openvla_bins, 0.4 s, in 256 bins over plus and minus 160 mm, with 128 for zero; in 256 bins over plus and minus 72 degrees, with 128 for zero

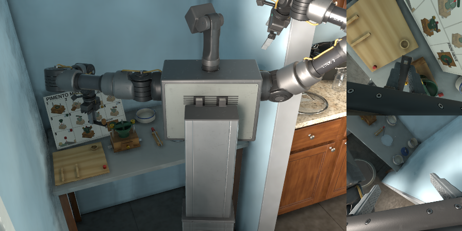R 369 -318 1347, -15 41 90, 26 -86 43, 110. L -423 26 1806, 1 84 55, 39 -51 77, 19. Base. Camera 1201, -3 -83 -55

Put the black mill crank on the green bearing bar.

128 128 128 128 128 128 255 207 110 151 127 92 104 1 128 128 128
